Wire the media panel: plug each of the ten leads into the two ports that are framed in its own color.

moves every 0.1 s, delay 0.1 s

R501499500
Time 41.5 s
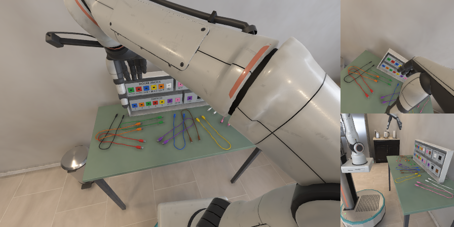C544 R459573357499600500490500599136t521485675i530648677m506649678r482650673l460647646e542532255

Ri499500500m500498500
Ri497500500m500473498r500485502l500497502
Ri494500500m501437479r501441491l502469509
Ri493500499m502423446r502416458l509424494
Rm503444439r503429424l511414454
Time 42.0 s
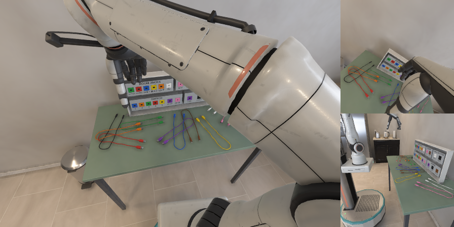C544 R459573357500600500490500599119t521485675i525648677m506601667r483608670l461627654e542532256

Rm502477456r501467433l506445432
Rm501495483r501494465l502484452
Rm500498491l499502479
Rm500500494r501501498l501502494
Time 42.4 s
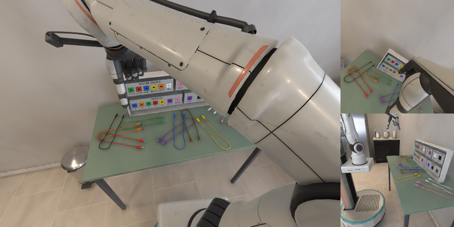C544 R459573357500600500490500599097t521484675i522643678m509562610r485557595l469554590e542532256

R501497499l501501496
R501490499l501500498e500491500
R502483500e500482500
R502481500e501479499
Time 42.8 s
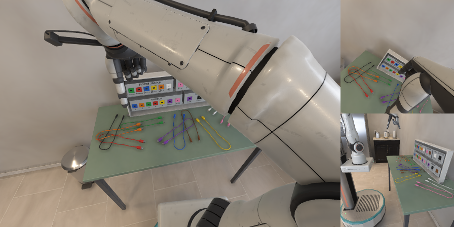C544 R459573357499600500490500599097t521484675i522643678m509562606r486557594l470555586e542533256

R501486500e500484500
R501493500e500492500
hold
hold
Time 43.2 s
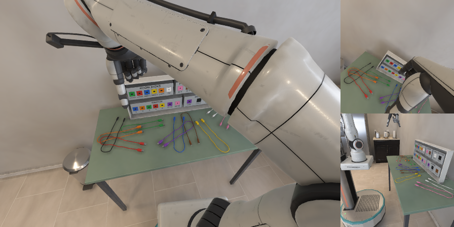C544 R459574357500600500490500599097t521484675i522643678m509562606r486557594l470555585e542532255

hold
hold
B501503500
B504511500
B508523500
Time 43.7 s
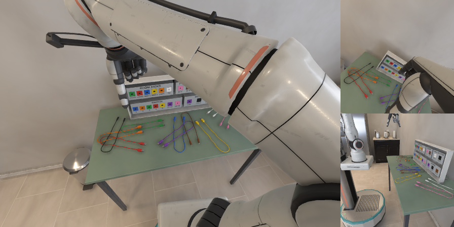C544 R459573357499600500490500599097t521484675i522643678m509562606r486557594l470555585e541532256

R498500500 B511536500
B514546500
B517553500
B519557500
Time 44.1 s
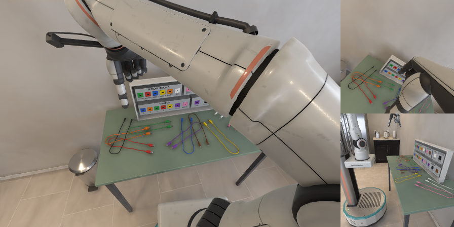C544 R459573357499600500490500599097t521484675i522643678m509562606r486557594l470555585e542532255

B519559501
B519559501
B518556500
B516551500
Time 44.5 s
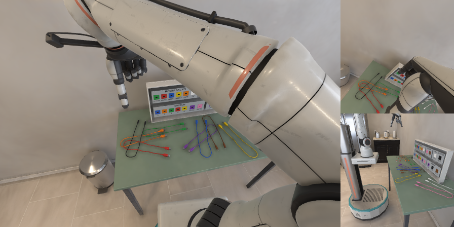C544 R459574357500600500490500599097t521484675i522643678m509562606r486557594l470555585e543532255

B513542500
B511533500
B507522500
B503510500
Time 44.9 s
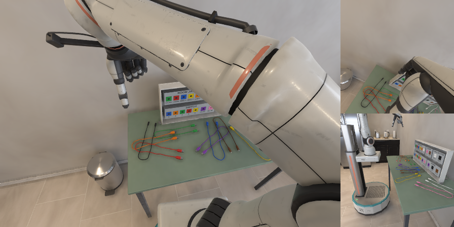C544 R460574357500600500490500599097t521484675i522643678m509562606r486557594l470555585e544532255

hold
hold
hold
hold
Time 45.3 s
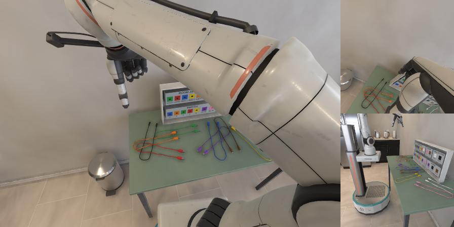C544 R459573357499600500490500599097t521484675i522643678m509562606r486557594l470555585e542532255

hold
hold
hold
R504506502500505501500t500505501i500497500
R506513505501510502500t500510501i500491500
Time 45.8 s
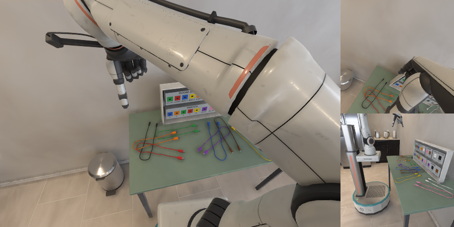C544 R459574357499600500491500600097t521484675i522643678m509562606r486557594l470555585e542532255

R508520507501513503500t500514501i500492500
R510523508501516504500t500513500i500494498
R511525509502518504500t500512500i500493499
R511527510502519504500t499513500i499489500
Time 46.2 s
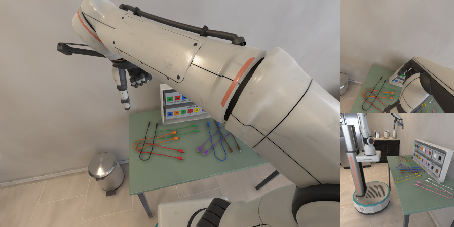C544 R462583361494600502512499599075t522501677i522632678m509562606r486557594l470555585e542532255

R510527509502519503500t500513500i500487500
R510526509503518503500t500512500i500488500
R510526509503518503500t501510499i500489495
R511527509503519503500t500509494i500488487
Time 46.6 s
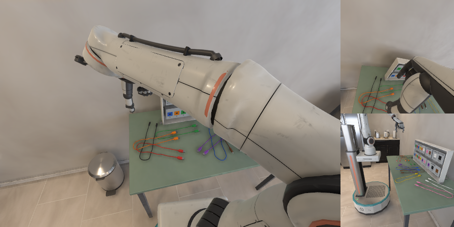C544 R466595365489599508540497592052t521516676i522616678m509562606r486557594l470555585e540532257

R510527509503519502500t500510487i501488480
R510526509503519502500t500508486i502489484
R510527509504519502500t500503491i502490491
R510527509504518502500t502505490i502490498
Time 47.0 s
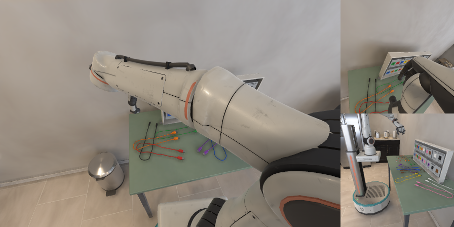C544 R470607370488598515565496576032t522528663i523600657m509562606r486557594l470555585e535532262

R509527508504518501500t502510493i501495500
R509526508504519501500t502512494i501495500
R509527508504519501500t501509498i500497500
R509527509504519501500t501506499
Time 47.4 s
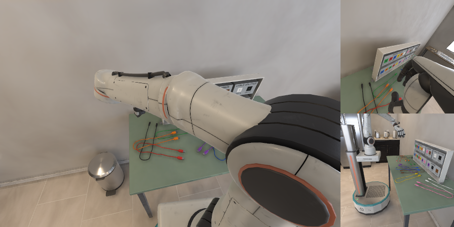C544 R474619374491597524584494555017t524539655i525592657m509562606r486557594l470555585e527533269

R509527509504519501500t499498499i500496499m500500499r500500499l500500499
R509527509505518500500t500508496i502486494m500500496r500500496l501501497
R509527509505518500500t500501500i499500500m500499500r500499500l501500500
R508526509504518500500t501508498i501495498m500500499r500500499l501500499
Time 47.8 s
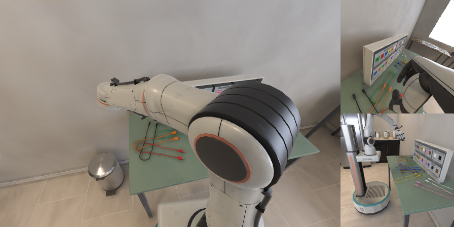C544 R478631379498595532595492529007t524544652i526583654m509562603r486557592l470556583e517535279

R509527509504519500500t500498502i498508503m500500503r500500502l500500501
R508527510505519499500
R508527509504518499500i499505502l500500501
R508527509504518499500t500498501
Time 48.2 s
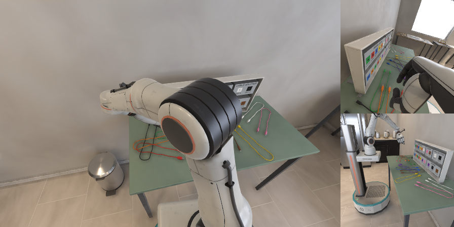C544 R481643383509592538600491499011t524544654i525590656m509562606r486557594l470556584e507542291

R508526509504518499500
R508526510504518498500
R508527510504518498500
R508528510504518498500
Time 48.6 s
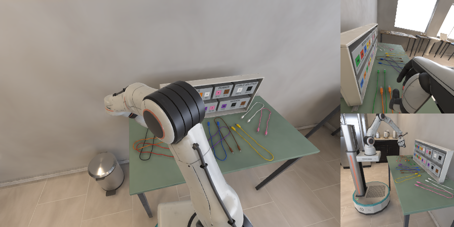C544 R485653387520590539596489474012t524542655i525590657m509562606r486557594l470555585e500549300

R508527510504518498500
R507527511503518497500
R508527511503518497500
R508527511503518497500
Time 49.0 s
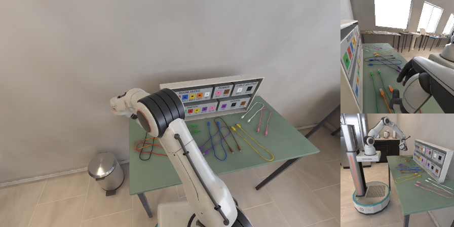C544 R489667392537586535582487445012t524542655i525590657m509562606r486557594l470555585e491568317

R508525511503517498500
R507524510503516498500
R506520508502513498500
R505517507502510498500
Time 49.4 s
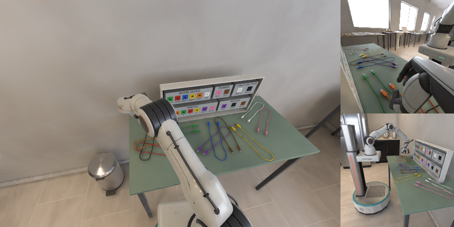C544 R493679396549583527564486425012t524542655i525590657m509562606r486557594l470555585e489585328

R505513506502508498500
R504510504501506499500
R502505502501503500500
hold
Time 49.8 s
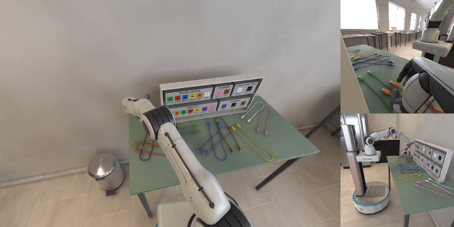C544 R494684399554581522554486417012t524542655i525590657m509562606r486557594l470555585e489594332

R501499499500500500500
hold
R501499500
hold
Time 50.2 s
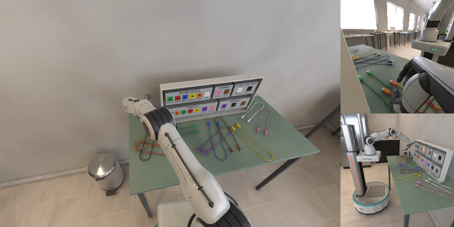C544 R494684399555581522554486417012t524542655i525590657m509562606r486557594l470555585e489594332

R503499500
R511504506
R520509512
R521516513500499501500
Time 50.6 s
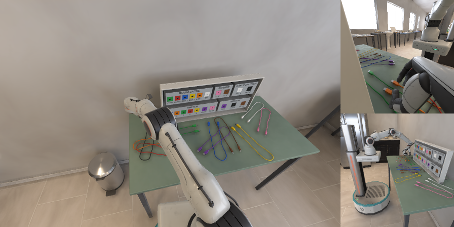C544 R499686402555581522554486417012t524542655i525590657m509562606r486557594l470555585e491596334

R517519510
R509518505
R503514502
R500507499
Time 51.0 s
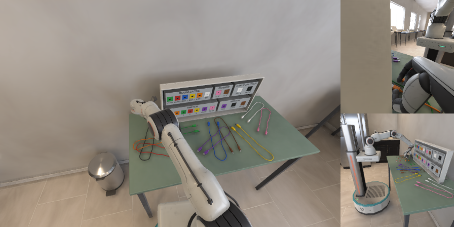C544 R503694405554581522555486417012t524542655i525590657m509562606r486557594l470555585e493601336

R501502499
R501499499
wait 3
R502499499
R502498498
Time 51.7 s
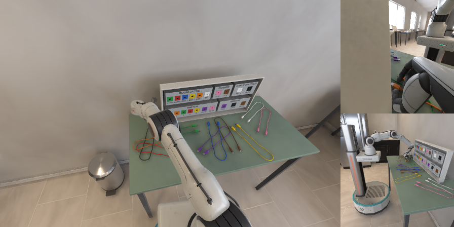C544 R503695405554581522555486418012t524542655i525590657m509562606r486557594l470555585e493601336

hold
hold
hold
hold
R501500499
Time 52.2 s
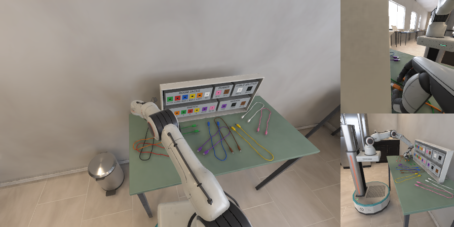C544 R503695405554581522555486418012t524542655i525590657m509562606r486557594l470555585e493600336

R501501499
R501501500
R501501500
R501501499
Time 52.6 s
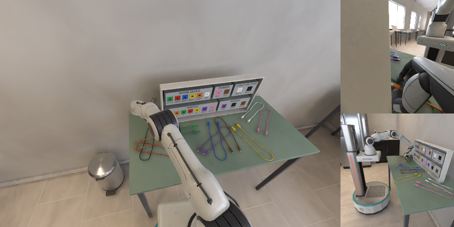C544 R503695405554581522555486418012t524542655i525590657m509562606r486557594l470555585e493601336

R501501499
R501501499
R501501499
R501501499
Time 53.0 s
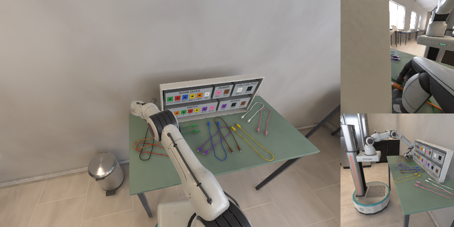C544 R503696405554581522555486418012t524542655i525590657m509562606r486557594l470555585e493602336

R501501499
R501501499
R501501499
R501501499
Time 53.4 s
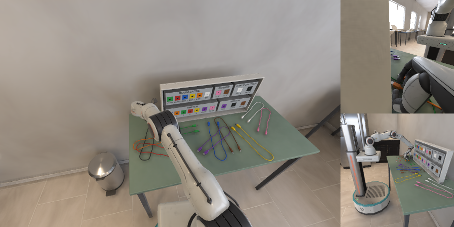C544 R503697405554581522555486418012t524542655i525590657m509562606r486557594l470555585e492602336

hold
R501500499
R501501499
R501501499
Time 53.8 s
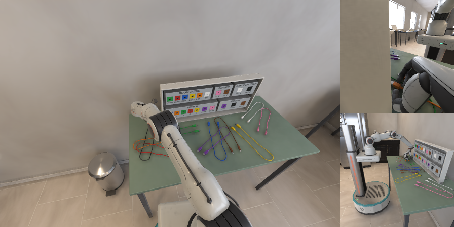C544 R503698405554581522555486418012t524542655i525590656m509562606r486557594l470555585e492603337

R501501499
hold
R501499499
Ri499501501
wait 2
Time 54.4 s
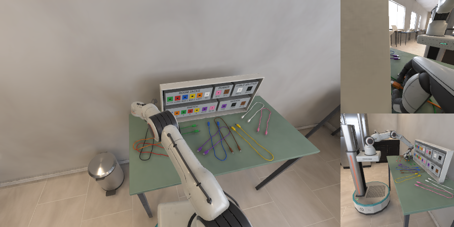C544 R503698405554581522555486418012t524542655i525590656m509562606r486557594l470555585e492603336

hold
hold
Rt500504500i500497500
Rt500505500i501495500
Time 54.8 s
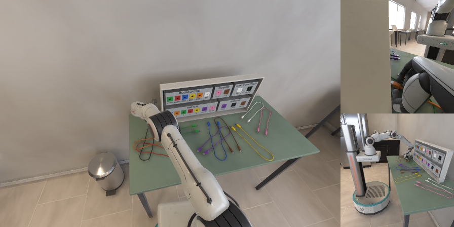C544 R503698405554581522555486418012t524543655i525590657m509562606r486557594l470555585e492603337

Rt500505500
Rt500503500i501495500
Rt500502500i500495500
Rt500502500i500495500
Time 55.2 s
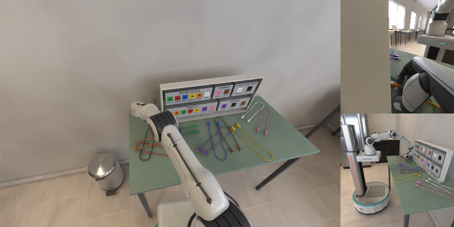C544 R503698404554581522555486418004t524548655i526585656m509561606r486557594l470555585e492603336

Rt500503500i500495500
Rt500504500i500495500
Rt500504500i500495501
Rt500504500i500496501
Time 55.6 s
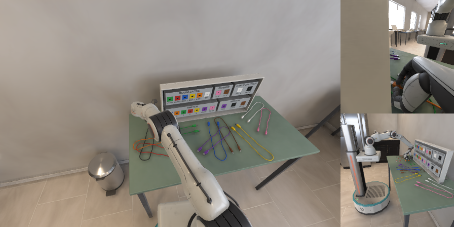C544 R503698405554581522555486418000t524552655i526579656m509561606r486557594l470555585e492603337

Rt500504500i501495501
Rt500504500i500496500
Rt500504500
Rt500500499i500499500
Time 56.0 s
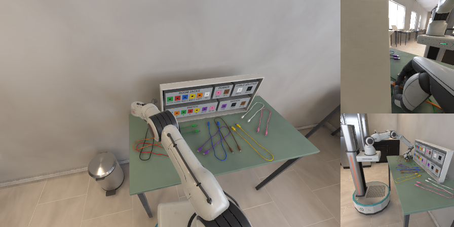C544 R503698405554581522555486418000t524556655i527574657m509561606r486557594l470555585e492603337

Rt500502498i500497499m500500496r500501497l501501497
R501497499m500499495r500500496l501500496
R501494499r500500496l501500496
R501489500m500500496r500500496l500500497
